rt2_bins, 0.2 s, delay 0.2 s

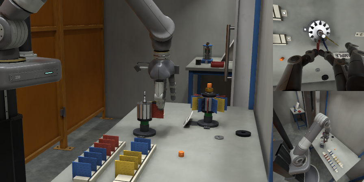R 446 394 986, -6 10 -99, -40 91 12, 0, tips 0 -12 175, 30 94 176, 0 8 177, -30 95 177. Base. Camera 1180 -692 1296, -61 77 -20, 79 62 0

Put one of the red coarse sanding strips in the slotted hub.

0 123 134 128 128 128 158 255 128 128 128 128 128 128 128 128 128 128 128 128 128 128 128
